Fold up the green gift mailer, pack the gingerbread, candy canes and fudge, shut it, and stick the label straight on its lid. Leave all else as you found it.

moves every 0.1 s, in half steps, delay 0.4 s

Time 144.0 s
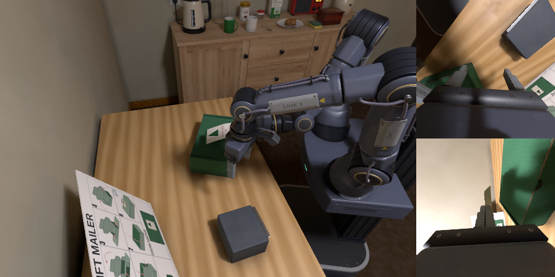C543 R520649422402518505518598499000e613572438 L521653384500600500445500417085e591566362

L450486585502476501500
R503498502 L455486585500474500500
L461490586500476500500
L476496593499484502500
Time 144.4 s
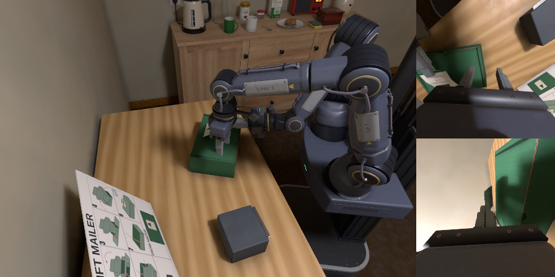C543 R518657438403517518517599497000e606575435 L508650403500600500463500407045e577571377

L493502595
L509506596502498501500
L516508588
L513506554
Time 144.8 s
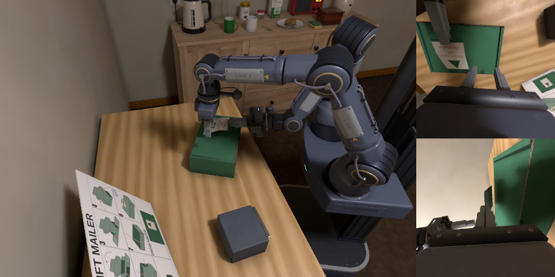C543 R518657438403517518517599497000e606575435 L500648419501600500478500402040e570577388

L505502519
L502498501
hold
R502500501 L503500499
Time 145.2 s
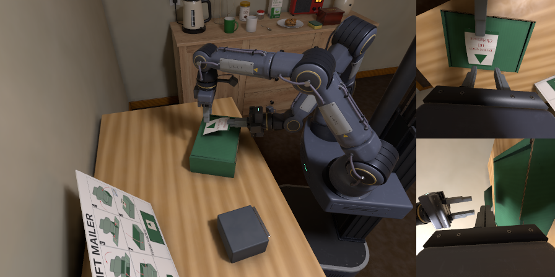C543 R518657438403517518517599496000e606575435 L500649439500600500482500402040e567583399

R508508502 L503510499
R511518504 L503520502
R512528503 L505524503
R512536500 L505524503500502500500
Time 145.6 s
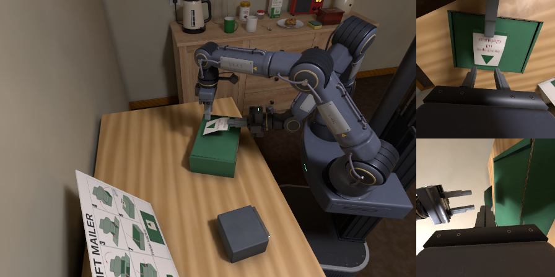C543 R518657438403517518517599496000e606575435 L500650442500600500482500402040e567583401

R512536500 L505526503
R509534501 L503526502
R505520499 L503514502
L502504501
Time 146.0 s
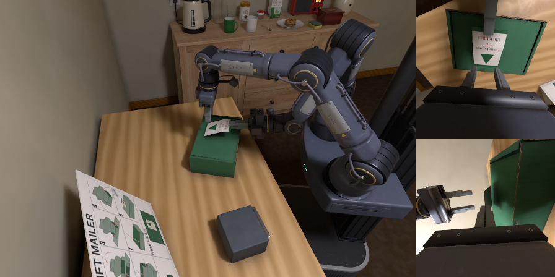C543 R520662439403517518517599496000e604579431 L501654442500600500481500402040e567584401

L502498501
R502498501
hold
hold
